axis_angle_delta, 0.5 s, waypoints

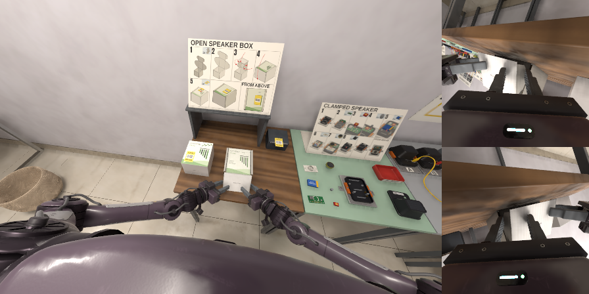R 435 -71 39, 67 59 -46, -55 80 24, 46. L 431 48 39, 64 -63 -44, 57 77 -27, 37. Base. Head 10 52. Camera 126 12 745, 61 10 -79, 17 -99 0

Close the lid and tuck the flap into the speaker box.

right position: 0.3 0.1 -0.3; rotation: -0.62 0.36 -0.69 0.4; gripper: 4.6
left position: 0.3 0.0 -0.2; rotation: 0.62 0.74 -0.27 0.2; gripper: 3.6
base: 0.0 0.0 0.0
